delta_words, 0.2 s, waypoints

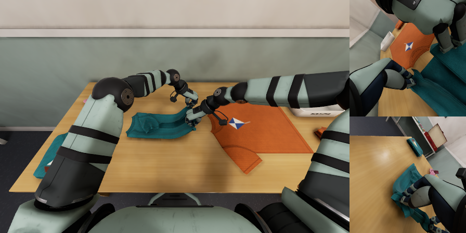R 82 474 314, 0 100 1, -100 0 -1, 0, tips 12 28 105, 14 41 105, 4 41 106, -11 38 102. L 87 474 437, 1 100 -1, -100 1 -3, 0, tips 12 -30 106, 16 -43 106, 4 -43 105, -11 -39 103. Base. Head 0 52. Camera 583, 0 79 61, 100 0 0

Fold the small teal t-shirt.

R left 20 up 18 tipaway 0 close 1t504523491i502489496m500493496r500500499 L left 20 up 18 tipaway 0 close 1t503475490i501515494m500504498r500500500 B500500500
